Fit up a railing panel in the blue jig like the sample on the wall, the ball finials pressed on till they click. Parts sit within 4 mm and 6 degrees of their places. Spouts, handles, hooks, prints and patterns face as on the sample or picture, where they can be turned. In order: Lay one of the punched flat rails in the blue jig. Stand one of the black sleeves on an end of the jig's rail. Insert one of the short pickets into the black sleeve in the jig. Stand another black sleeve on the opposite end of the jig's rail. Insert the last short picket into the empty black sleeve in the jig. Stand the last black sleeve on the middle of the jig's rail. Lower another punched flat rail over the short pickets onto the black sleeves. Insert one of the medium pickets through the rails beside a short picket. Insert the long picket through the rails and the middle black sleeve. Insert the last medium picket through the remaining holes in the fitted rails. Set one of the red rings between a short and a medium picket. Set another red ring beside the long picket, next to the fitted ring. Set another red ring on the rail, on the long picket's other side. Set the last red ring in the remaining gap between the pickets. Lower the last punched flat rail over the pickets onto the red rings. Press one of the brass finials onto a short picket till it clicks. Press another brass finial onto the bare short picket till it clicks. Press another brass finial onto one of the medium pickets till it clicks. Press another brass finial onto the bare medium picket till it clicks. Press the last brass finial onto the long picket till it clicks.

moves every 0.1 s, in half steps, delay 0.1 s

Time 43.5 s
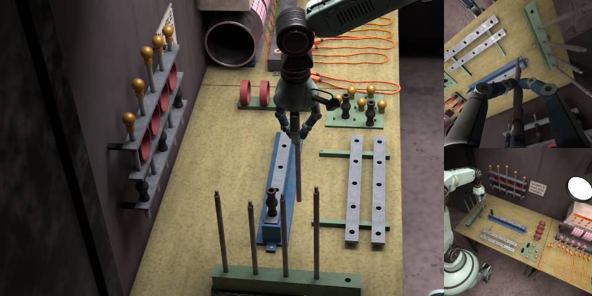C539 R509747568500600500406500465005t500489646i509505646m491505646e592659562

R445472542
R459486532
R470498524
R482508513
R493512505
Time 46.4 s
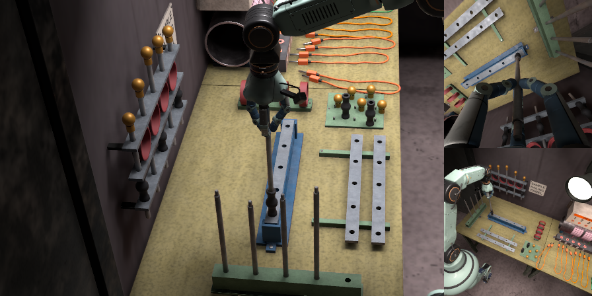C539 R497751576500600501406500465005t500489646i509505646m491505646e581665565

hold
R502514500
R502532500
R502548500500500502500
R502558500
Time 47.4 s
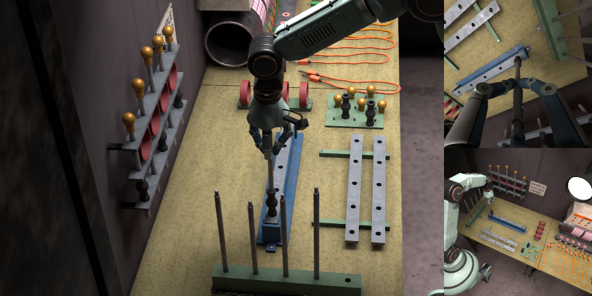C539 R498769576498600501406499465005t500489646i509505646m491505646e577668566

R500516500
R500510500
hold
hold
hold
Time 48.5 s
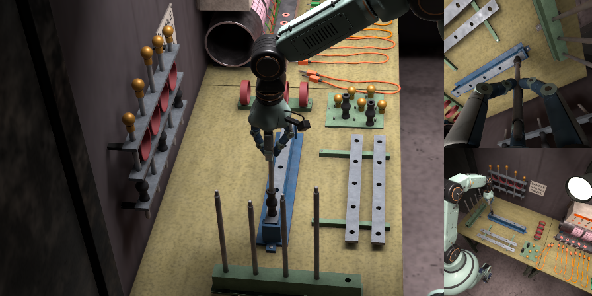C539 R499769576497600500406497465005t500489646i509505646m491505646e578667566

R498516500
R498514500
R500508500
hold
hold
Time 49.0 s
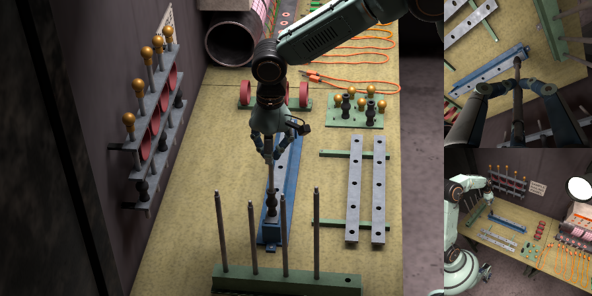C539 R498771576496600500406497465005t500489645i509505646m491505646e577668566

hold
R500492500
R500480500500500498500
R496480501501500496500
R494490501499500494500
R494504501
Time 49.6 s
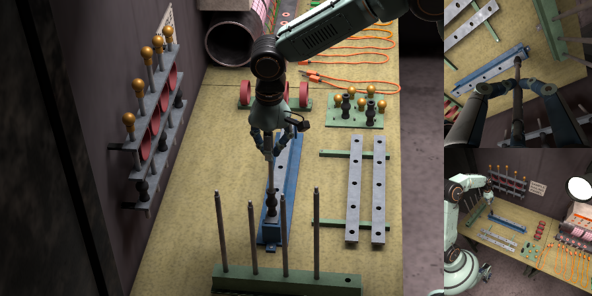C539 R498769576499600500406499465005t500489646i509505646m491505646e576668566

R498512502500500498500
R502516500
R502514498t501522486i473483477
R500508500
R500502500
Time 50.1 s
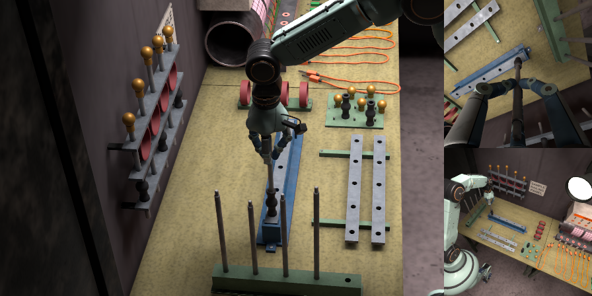C539 R498772576500600500406501465005t500489646i509505646m491505646e575670566

hold
hold
R500514500
R500532500
R502542500500500502500
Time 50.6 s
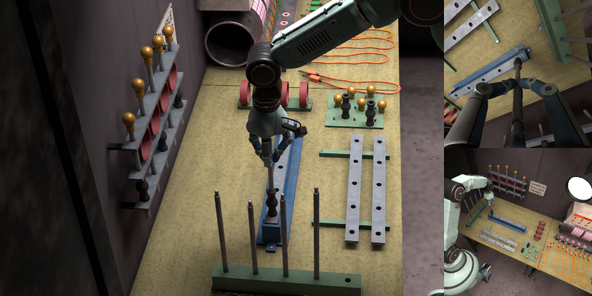C539 R498776576500600500406500465005t500489646i509505646m491505646e573671566

R502542498
R502532498502500502500
R500520500
hold
R502500500
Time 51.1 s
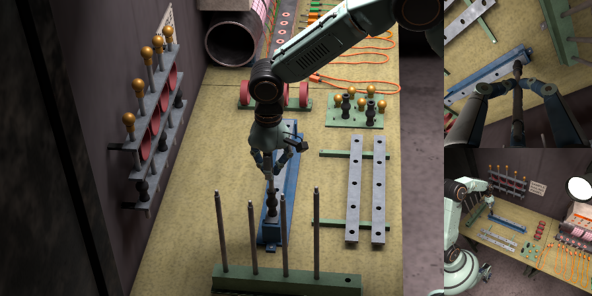C539 R498783576499600501406499465005t500489646i509505646m491505646e571673566

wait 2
R500502500t501517490i478486484m521488485
Rt500506497i492495496m508496496
Rt500499500i501500500m499500500
Rt500497500i502502500m498501500
Rt500495500i504502500m496502500
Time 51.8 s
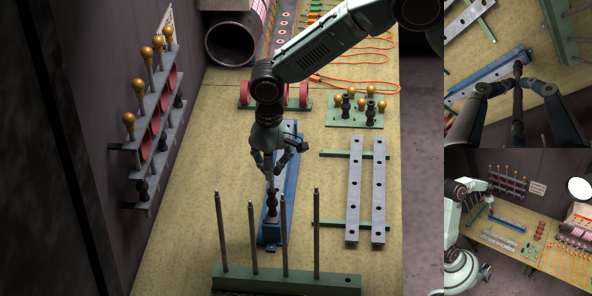C539 R498783576499600501406499465010t500486646i511506647m489506646e571672566

Rt500488500i511506500m490506500
Rt500491501i510506500m490506500
Ri507504500m494504500
Ri502502500
R500496500t500495500i505503500m495503500
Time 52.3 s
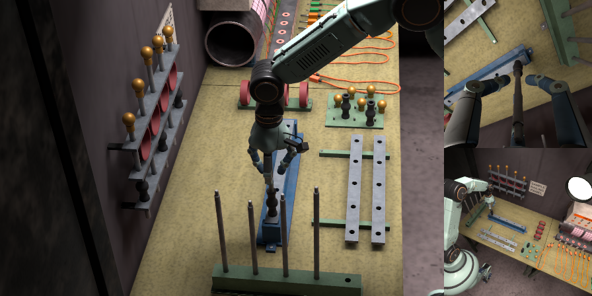C539 R498784576499600501406499465032t500476647i521512647m479512646e571673566

R500480500t500495500
R500460500
R500432500
R502414500
R505406509
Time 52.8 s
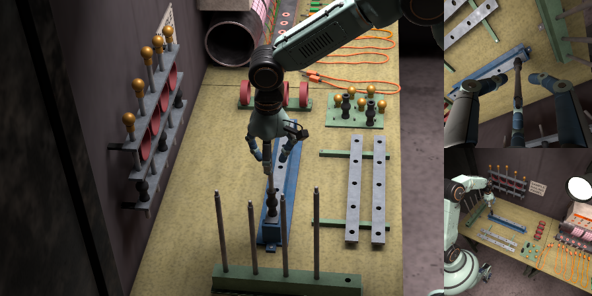C539 R498767576499600501406499465042t500471647i525515647m475514646e576668566

R512414524500502500500
R528450555500508498500
R544488584498512498500
R550508597498512500500
R550514597500512500500
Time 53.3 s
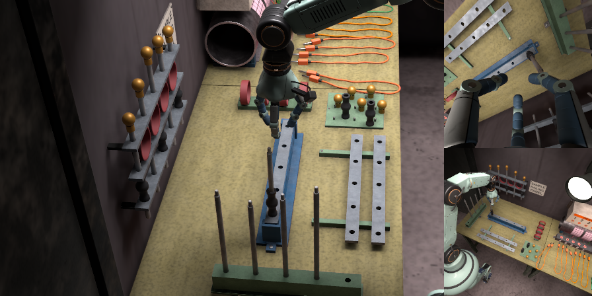C539 R508759595499600500404499473042t500471647i525515647m475514646e585663570

R550518595502512498500
R549526592502512498500
R549534592502512500500
R545538590500512500500
R547540590500514498500
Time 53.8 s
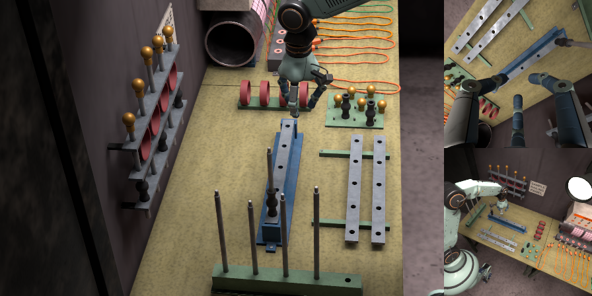C539 R520767618499600500401499483042t500471647i525515647m475514646e588663579

R545542590502512498500
R547544588502512498500
R547544588502512500500
R547542588502512500500
R547542590500512498500
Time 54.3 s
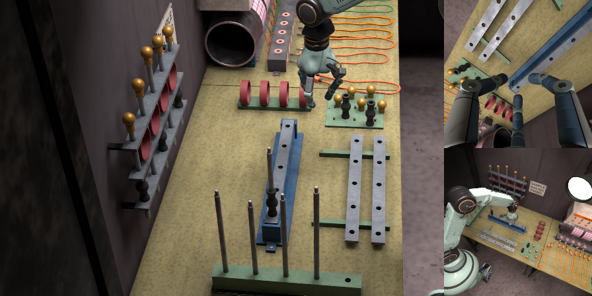C539 R533778642500600500400500495042t500471647i525515647m475514646e587668591

R545542590500512500500
R545544588502512500500
R547542588502512500500
R547542588502512498500
R547542590502514498500
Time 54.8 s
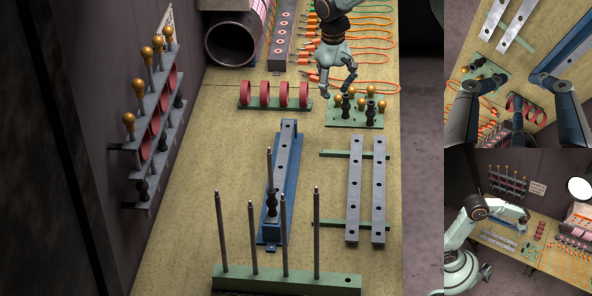C539 R546790666500600500400500506042t500471647i525515647m475514646e586677607

R545542588502512500500
R541540577502510500500
R533538564500510500500
R522536544
R512534524502504500500
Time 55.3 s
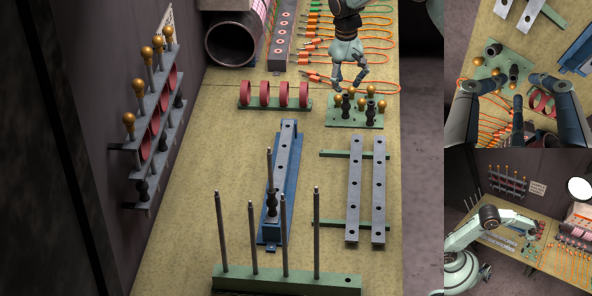C539 R556801685500600499401500516042t500471647i525515647m475514646e588689621

R506530511
R503522505
R500512500
R500506500
hold
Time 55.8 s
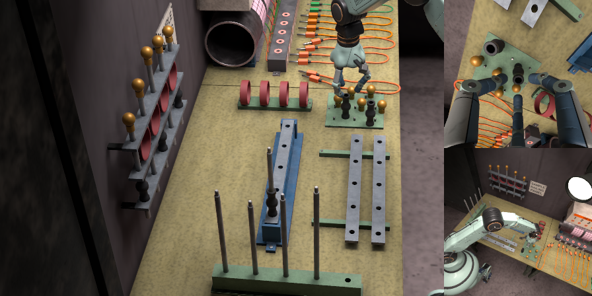C539 R557806687500600501401500517042t500471647i525515647m475514646e588692624

R500502500
hold
hold
hold
R500516500t500505500i496497500m504498500
R500532500
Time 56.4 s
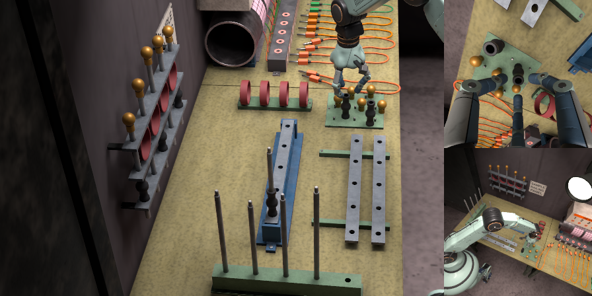C539 R557807687500600501401500517040t500472647i524514647m476514646e587692624

R500538502t500506500i496498500
R500534502t500505500i495498500m504498500
R500526500t500505500i495498500m504498500
R500514500t500505500i496497500m504498500
R500506500t500505500i496497500m504498500
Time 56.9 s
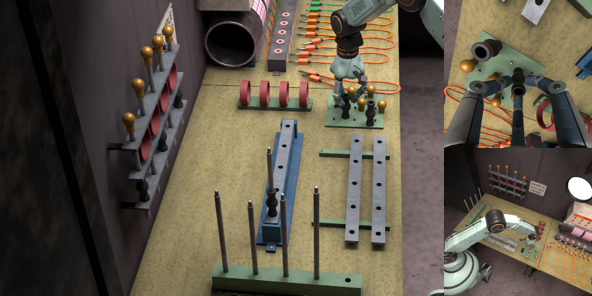C539 R557815687500600501401500517024t500481647i518510647m482511646e586697626

Rt500505500i495497500m504498500
Rt500500499i500500499m504498501
Rt500503499i497498499m502498499
Rt500506497i493495496m506496496
Rt500508497i491494496m507496496
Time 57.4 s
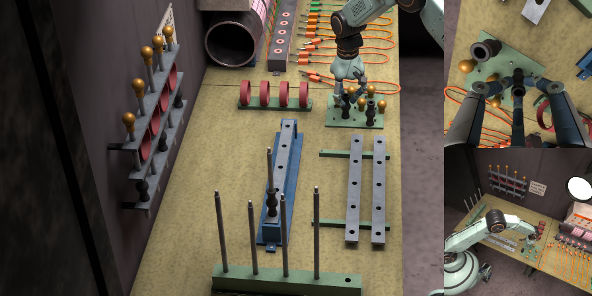C539 R557816687500600501401500517020t500484647i516509647m484510646e586697626

R500498500
R500484500
R500464500
R500440500
R495428495
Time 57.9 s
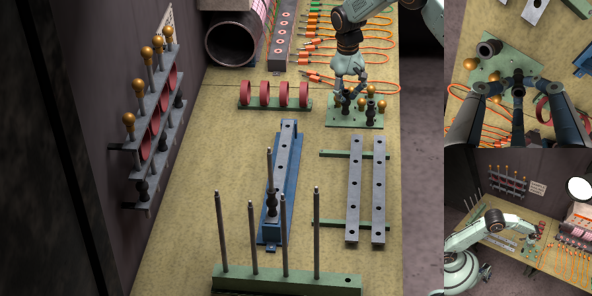C539 R557806687500600501401500517019t500484647i516509647m484510646e587693624

R467438481t500508496i490494495m509495495
R435458464i489493495m510494495
R418476453t500509496i489493494
R416482451m510494495
R416484451
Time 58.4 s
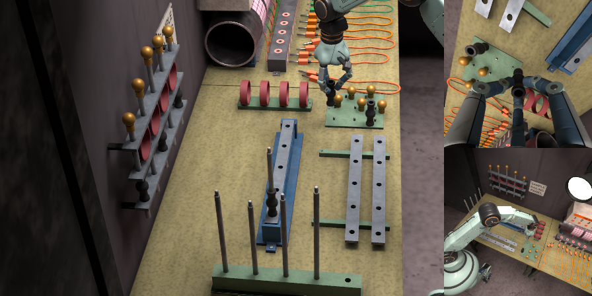C539 R541798678500600501401500517019t500484646i515509646m484509646e582688616

R416484451
R416486453
R422486456
R433492461
R448498468
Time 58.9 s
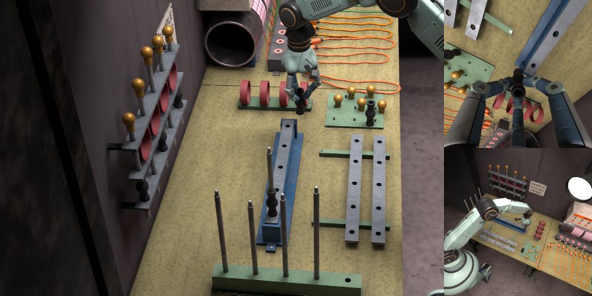C539 R519794666501600501401500517019t500484646i515509646m484509646e573691609

R465510478
R479520489
R491520495
R496514499
R500510500
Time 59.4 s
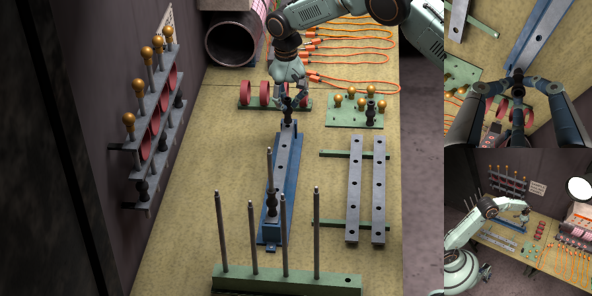C539 R514799662500600501401500517019t500484646i515509646m484509646e569694609

R500506500
hold
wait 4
R500506500
R500512500498500500500
R500510498
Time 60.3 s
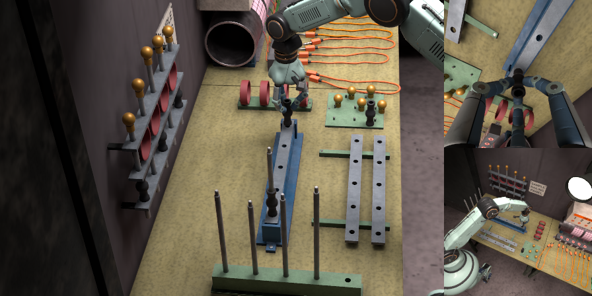C539 R514801662500600500401500517019t500484646i515509646m484509646e569696609

hold
hold
hold
R500500500t500504498i495496497m506497497
R500502502t500499500i499500500m501500500
Rt500498500i502501500m498501500
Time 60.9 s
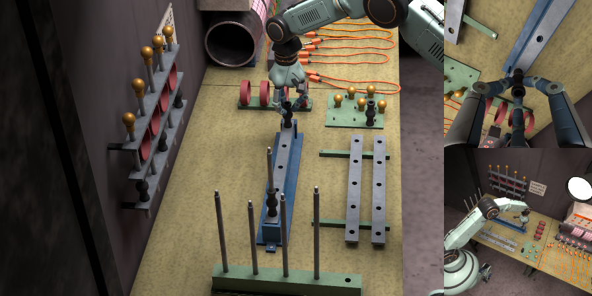C539 R513801662500600500401500517019t500484647i516509646m484510646e569696610

Rt500496500i503502500m496502500
Rt500489500i509505500m491505500
Rt500489500i509505500m491505500
Ri506503500m495503500
hold
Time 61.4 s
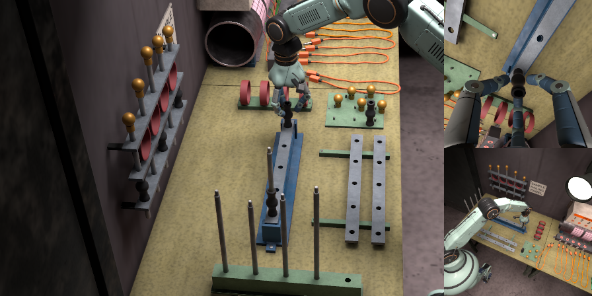C539 R514801662500600500401500517040t500472647i524514647m475514646e568696610

R500496500t500501500i499500500
R500482500t500505499i495497499m504497499
R501464496t500503500i498499500m502498500
R496446485500498500500t500503499i496498499m504498499
R490436470500496500500t500499500i500501500m499501500
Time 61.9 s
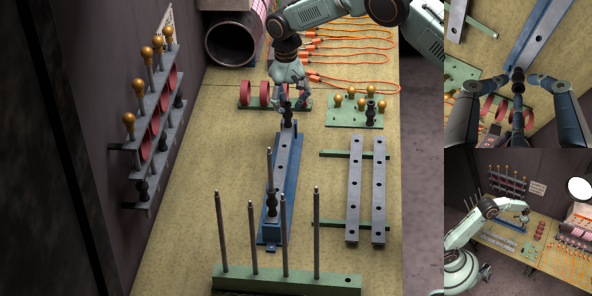C539 R513796662500600500401500517036t500474646i523513646m477513646e570692608

R482442443500494498500m500500501
R476458417500490498500t500499501i501501501
R472464407500488500500
R471466409498490500500
R472464407498490500500
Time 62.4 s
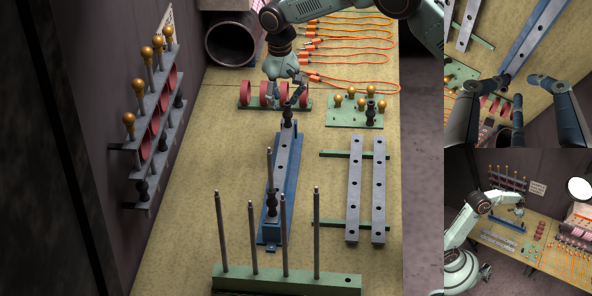C539 R507782640501600500400501508037t500473647i523514647m477513647e571681595

R471466409500488500500
R472466407500488500500
R472466407498488500500
R472464407498490500500
R472464407500490500500
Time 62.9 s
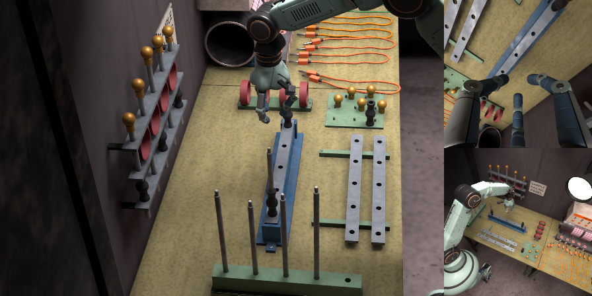C539 R499772615501600501400501497037t500473647i523514647m477513647e572675582

R472464407500488500500
R471466409498488500500
R471466409498488500500
R472466407500490500500
R472466407500490500500
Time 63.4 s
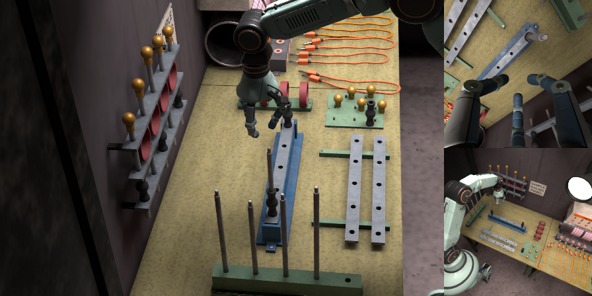C539 R492763592501600501401501487037t500473647i523514647m477513647e572672571

R472466407498488500500
R474468407498488500500
R478472406500488500500
R485480401500488500500
R493486398498490500500
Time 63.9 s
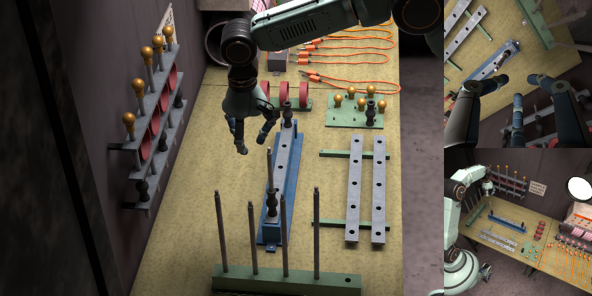C539 R485755566501600502403501477037t500473647i523514647m477513647e570673561

R499492399498490502500
R505498402498490502500
R507502416500490500500
R504506432500492500500
R503514452498494500500
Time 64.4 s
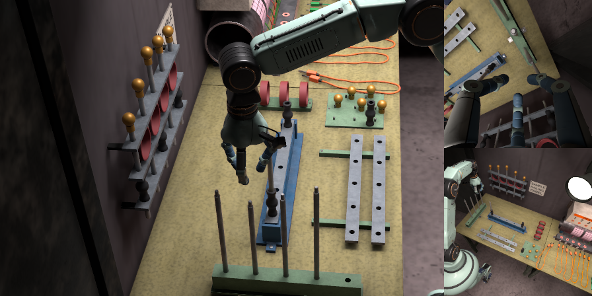C539 R485754540500600502405501467037t500473647i523514647m477513647e570674552

R503522470
R500522486
R501518494
R500512498
R500508500
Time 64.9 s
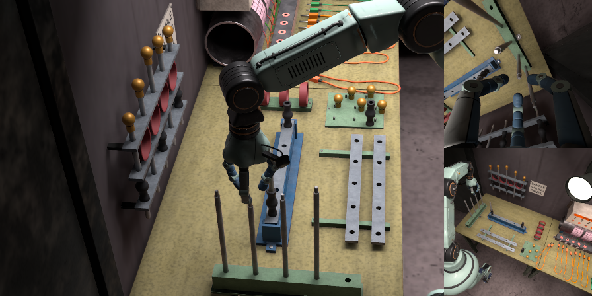C539 R486759534500600501406501466037t500473647i523514647m477513647e569675550

hold
hold
hold
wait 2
R500528500t500506500i495497500m505497500
R498558500
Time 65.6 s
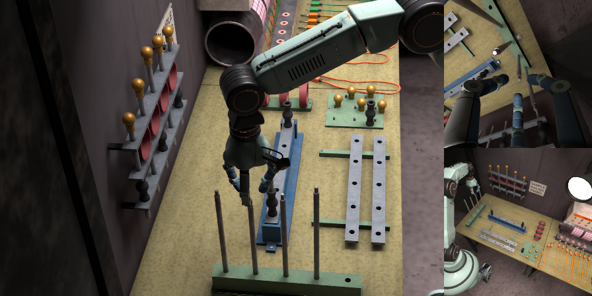C539 R486760534500600500406500466036t500474647i523514647m478513647e568675550

R498578500502498500500t500506500i495497500m505497500
R498580500t500506500i495496500m505497500
R498570500t500506500i495497500m505497500
R500558500t500506500i495497500m505497500
R500536500t500506500i494497500m505497500
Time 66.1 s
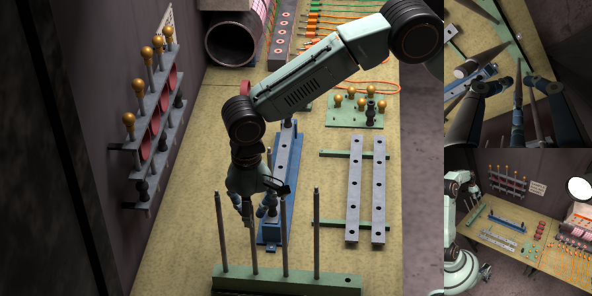C539 R485781534500600501406501465015t500485647i514508647m486508647e563681549

R500520500t500506500i495497500m505497500
R500508500t500506499i494496499m505497499
Rt500505497i493496496m506496496
Rt500513492i482489488m517490488
Rt500521486i473484478m527485479
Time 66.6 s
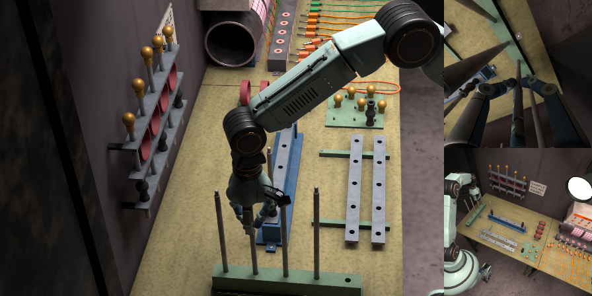C539 R486783534500600501406501465007t500490647i510506647m489506647e562682549

Rt500523485i471483476m529484477
hold
R500496500
R500480500
R500458500
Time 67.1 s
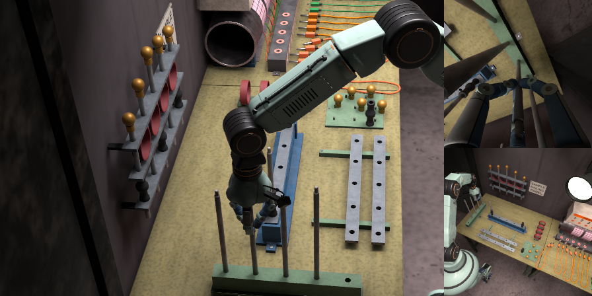C539 R486783534500600501406501465005t500491646i509506646m490505646e562681549

R501434506
R501418520
R497434556
R496462590
R496476607
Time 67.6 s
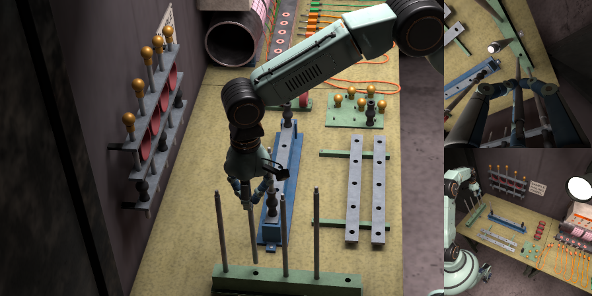C539 R485767543500600501406500465005t500491646i509506646m490505646e567676554

R498476609
R504476606
R510476607
R516478606
R521478604
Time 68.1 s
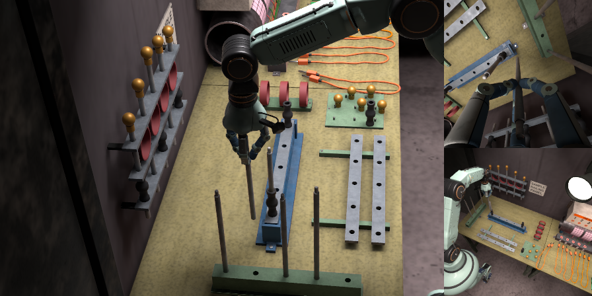C539 R486761572500600501406500465005t500491646i509506646m490505646e570673566

R527476603
R531476602m529485477
R533476602
R531476602
R531476600
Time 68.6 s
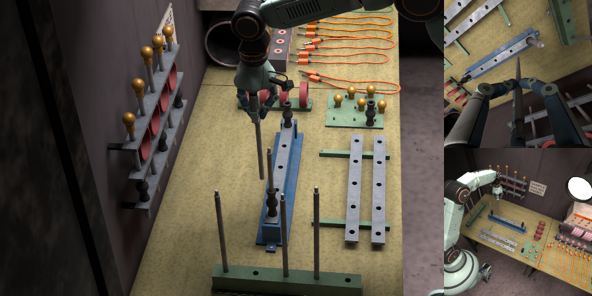C539 R495754603500600501406500465005t500491646i509506646m490505646e575671576

R531476602
R531478602
R533478602
R533476602
R531476602
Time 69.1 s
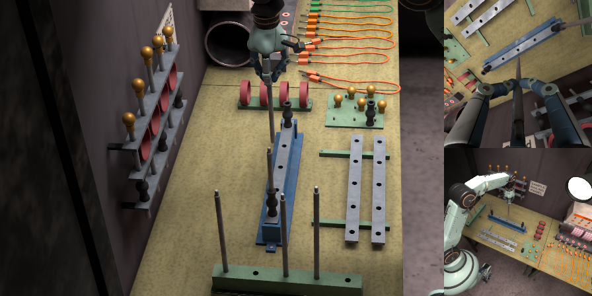C539 R503749628500600501406501465005t500491646i509506646m490505646e578672587

R531478600
R531478600
R529480591
R523484576
R518492557
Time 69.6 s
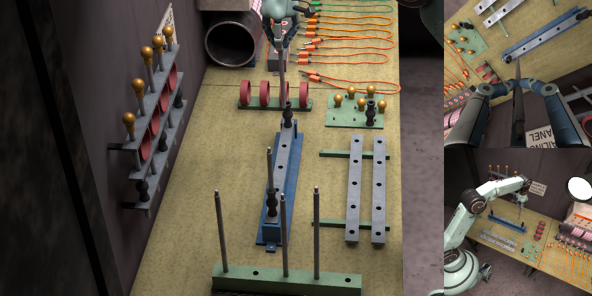C539 R511744655500600501406501465005t500491646i509506646m490505646e577679599

R514502541
R509510524t500521486m530486477
R503516509
R500512502
R500506500
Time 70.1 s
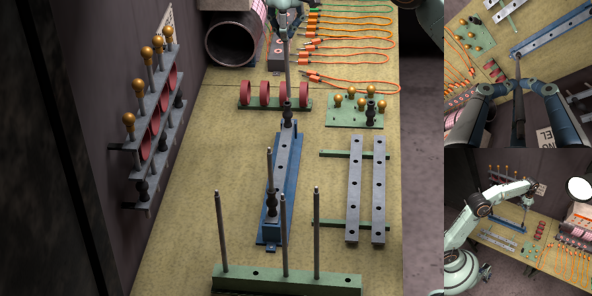C539 R513746663501600501406501465005t500491645i509506646m490506646e577681603

hold
hold
hold
hold
hold
